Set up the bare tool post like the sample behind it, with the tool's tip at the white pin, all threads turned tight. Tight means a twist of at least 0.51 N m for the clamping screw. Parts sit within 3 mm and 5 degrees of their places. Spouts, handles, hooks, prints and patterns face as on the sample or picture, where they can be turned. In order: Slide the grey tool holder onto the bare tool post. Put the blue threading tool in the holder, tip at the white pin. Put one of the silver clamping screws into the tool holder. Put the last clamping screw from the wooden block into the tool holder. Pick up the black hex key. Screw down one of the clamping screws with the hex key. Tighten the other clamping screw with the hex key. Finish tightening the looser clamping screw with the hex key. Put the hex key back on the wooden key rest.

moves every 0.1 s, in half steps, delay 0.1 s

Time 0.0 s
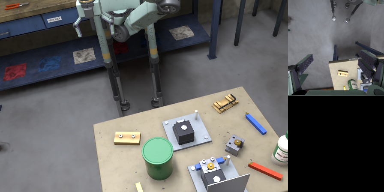C547 R438654487500600500600500509120e513638511

hold
B505502500
B517505500
B532510500
B544515500
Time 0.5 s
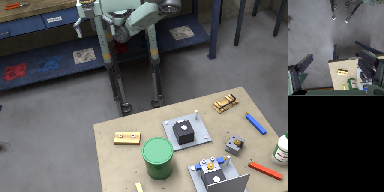C547 R440654481500600499600500509120e515637505

B550517500
B550517500
B543514500
B530509500
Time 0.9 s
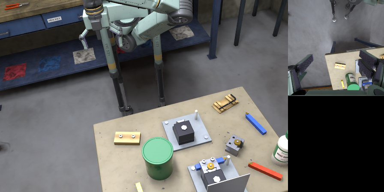C547 R449654460500600500600500509120e524638485

B513504500
hold
hold
hold
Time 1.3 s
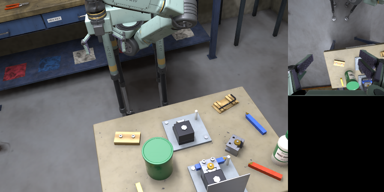C547 R451654458500600500600500509120e525638482

hold
hold
hold
R520508488500480500460
R543518474500456500500
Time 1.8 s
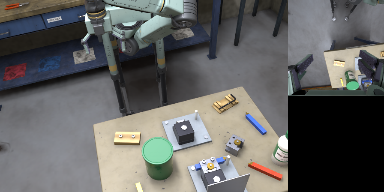C547 R450654458500600500600500509120e525638482

R569526458500432500500
R584532450500416500500e537500567
R595538445500404500500e539512558
R598538442500402500500e533520538
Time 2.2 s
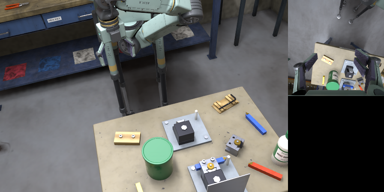C547 R463659449500600500585500552098e532638492

R599538439500400500500e533534520
R598538442499402498500e524524520
R600540441499400498500e524530510
R598538442499402498500e517520510
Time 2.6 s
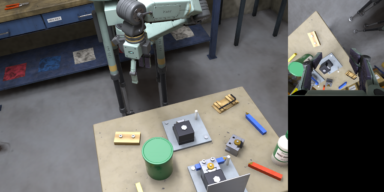C547 R484668437499600501529500596080e539644498

R596538440499402498500
R596536440498402499500e507510504
R594536443498402499500e510520491
R597540440499400498500e505514486
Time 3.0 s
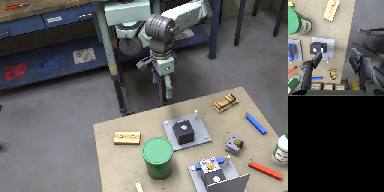C547 R504675424499600500458499591080e542647499

R599540437499400498500
R596538440499402498500
R599538439498400499500
R597538438498402499500
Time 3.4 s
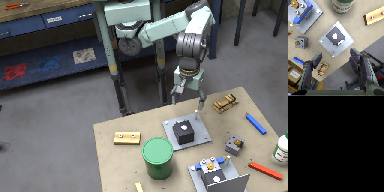C547 R528685410499600501405499531080e541650494

R597538438499400498500
R595538438499402498500
R592536441499406496500
R585532445497412497500
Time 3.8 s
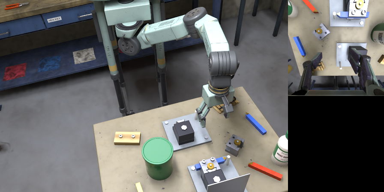C547 R548693397499600501409499459080e537654481

R564526455497430497500
R547518468499450498500
R524508481499474498500
hold
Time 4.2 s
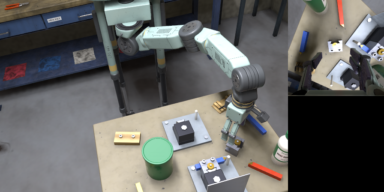C547 R561699389499600501437500422080e532659471

hold
hold
hold
hold
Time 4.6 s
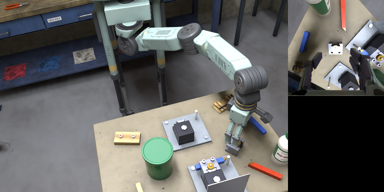C547 R562699388500600500438500422080e532659471

R498524501
R499548502
R499560502500498500500
R499554502
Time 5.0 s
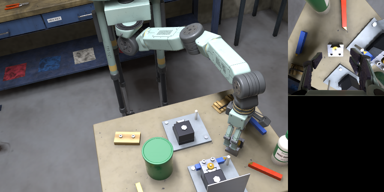C547 R561705389500600500438500422080e534661473

R499550502
R500542500
R500536500
R500528500
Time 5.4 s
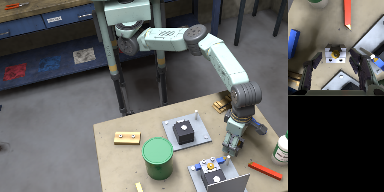C547 R561715389500600500439500421080e538664475

R500514500
hold
hold
R500500500500500500460
R500500500500500500460
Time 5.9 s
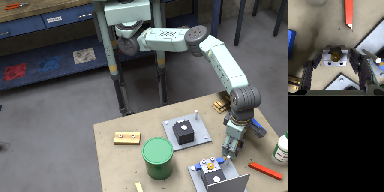C547 R561718389500600500439500421080e539666476

R500500500500500500460
R500500500500500500460
R500500500500500500460
R499500498498500501460
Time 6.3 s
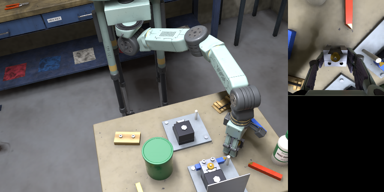C547 R561718389500600500439500421056e539666476

R499500498498500501490
R499500498498500501490
R499500498500502500490
hold
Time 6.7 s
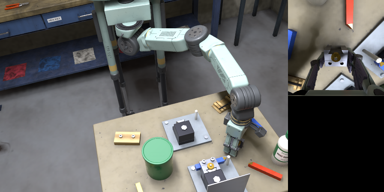C547 R561718389500600500439500421056e539666476

hold
hold
hold
hold
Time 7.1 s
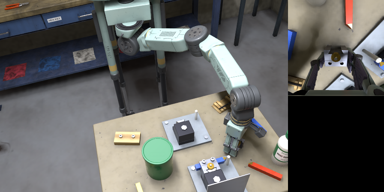C547 R561718389500600500438500422056e539666476

R496484501
R491464505498506501500
R473438516498516501500
R452420530500526500500
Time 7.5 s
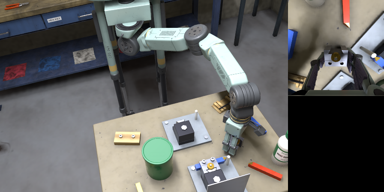C547 R559712390500600500434500425056e539663478

R435418537500532500500
R426426541500534500500
R419438545501534502500
R414450549502534501500e511486540
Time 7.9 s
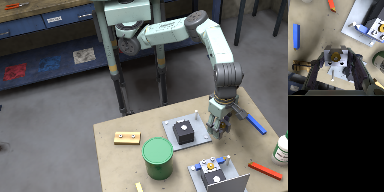C547 R544697399500600499418500443056e540653488

R411470552502534499500e516498543
R407488553500534500500
R409498552501532502500
R415504546501530502500
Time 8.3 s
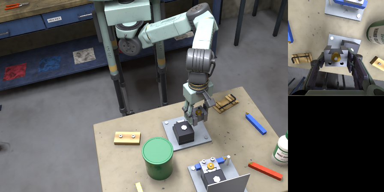C547 R525694410501600499406500465056e543652497

R435510537501524502500
R453510525502516501500
R477506515502508501500
R491500505
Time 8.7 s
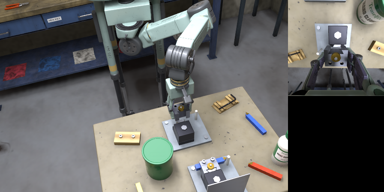C547 R514697416500600500403500477056e545652499

hold
hold
R500498500
R498502499
R498506499
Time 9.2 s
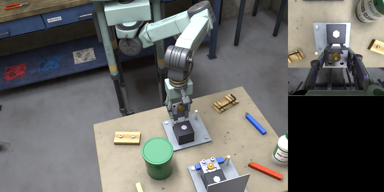C547 R514697416500600500403500477056e545652499

R498508499
R500506500498498501500
R500506500
R502506499
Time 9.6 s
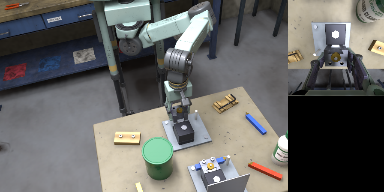C547 R514700416500600500403500476056e545653499

R500506500
R500506500
R500508500
R500508500
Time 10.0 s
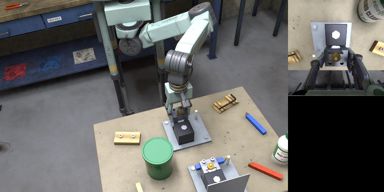C547 R514702416500600500403500476056e546654499

R500508500
R500508500
R500508500
R500508500
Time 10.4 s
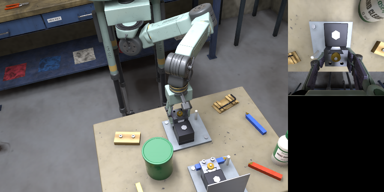C547 R514705416500600500403500476056e546655499

R500508500
R500508500
R500508500
R500508500
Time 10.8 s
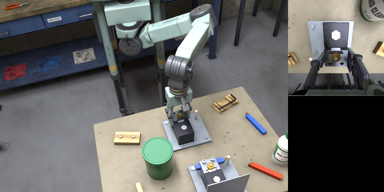C547 R514707415500600500403500476056e547657499

R500508500
R500508500
R500506500
R500506500
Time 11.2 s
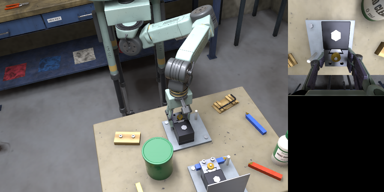C547 R514710415500600500403500476056e547658499

R500504500
R500502500
hold
hold
R500496500
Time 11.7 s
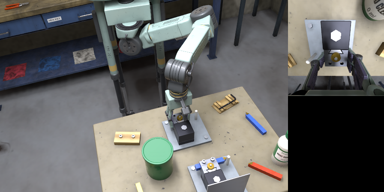C547 R514710415500600500403500476056e547658499

hold
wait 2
R500500500500500500510
hold
hold
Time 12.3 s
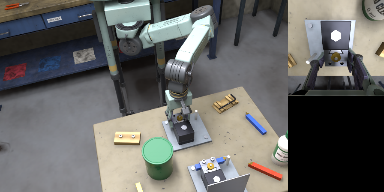C547 R514710415500600500403500476062e547658499

hold
hold
R500488500
R500472500500500500468
R506446500
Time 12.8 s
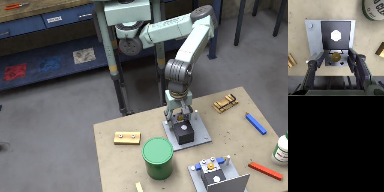C547 R514709415500600500403500476066e547657499

R517426502500496500500
R555432505500494500500
R595456507500492500500
R622488506500490500500
